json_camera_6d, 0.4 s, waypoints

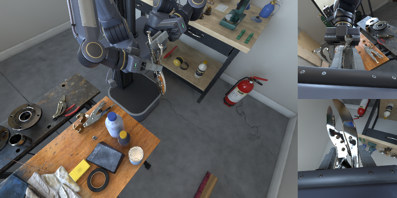R 21 -125 538, 83 2 55, -49 -44 76, 53. L 9 -196 515, -73 67 -13, -48 -36 80, 19. Camera 717, 7 -51 -86
{"right": {"position": [0.021, -0.125, 0.538], "rotation": [-0.256, 0.900, 0.354, -0.489, -0.436, 0.756], "gripper": 0.053}, "left": {"position": [0.009, -0.196, 0.515], "rotation": [-0.486, -0.647, -0.587, -0.480, -0.364, 0.798], "gripper": 0.019}}

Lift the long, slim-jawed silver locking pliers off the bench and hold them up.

{"right": {"position": [0.020, -0.125, 0.537], "rotation": [-0.257, 0.901, 0.349, -0.492, -0.433, 0.756], "gripper": 0.064}, "left": {"position": [0.009, -0.196, 0.515], "rotation": [-0.486, -0.648, -0.586, -0.480, -0.363, 0.799], "gripper": 0.000}}
